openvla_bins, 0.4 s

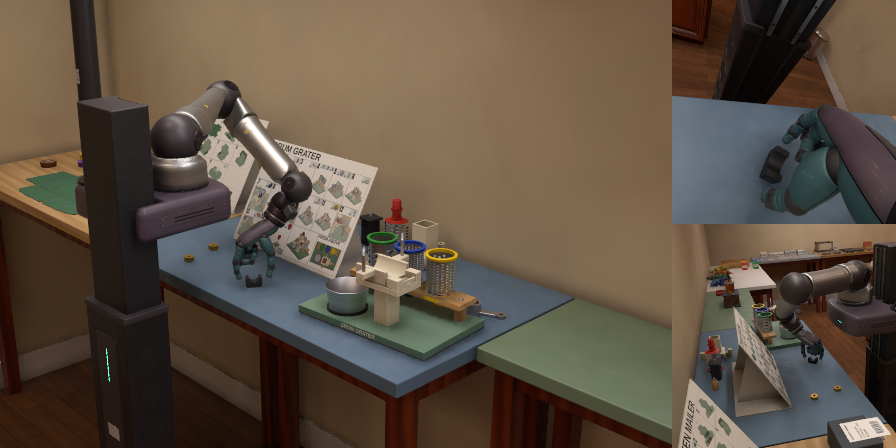R -201 121 2256, 2 97 24, -99 6 -15, 38, tips 15 10 124, 15 83 125, 6 44 74, -10 40 66, -21 39 60. Base. Camera 1759, 0 -95 -32

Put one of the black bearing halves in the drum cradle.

128 130 128 128 128 128 102 128 128 128 128 128 128 128 128 128 128 128 128 128 128 128 128 128 128
